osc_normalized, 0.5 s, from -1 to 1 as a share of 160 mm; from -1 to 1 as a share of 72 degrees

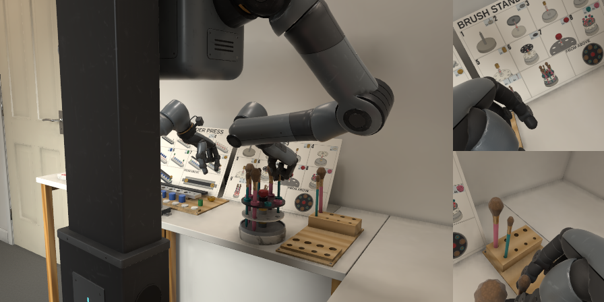R 441 -46 983, 28 30 -91, 53 -84 -11, 0, tips 17 37 123, 24 56 125, 6 45 64, -14 42 57. L 417 209 976, 0 -26 -97, -99 -10 2, 20, tips 17 -21 123, 26 -71 124, 6 -44 75, -13 -40 67. Base. Camera -528 -605 1250, 77 61 -17, 62 -78 1

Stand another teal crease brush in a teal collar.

[0.002, -0.006, -0.073, 0.000, 0.000, 0.000, 1.00, 0.003, -0.007, 0.004, 0.000, 0.000, 0.000, 0.000, 0.000, 0.000, 0.000, 0.000, 0.000, 0.000, 0.000, 0.000, 0.000, 0.000, 0.000, 0.58, 0.000, 0.000, 0.000, 0.000, 0.000, 0.000, 0.000, 0.000, 0.000, 0.000, 0.000, 0.000, 0.000, 0.000, 0.000]
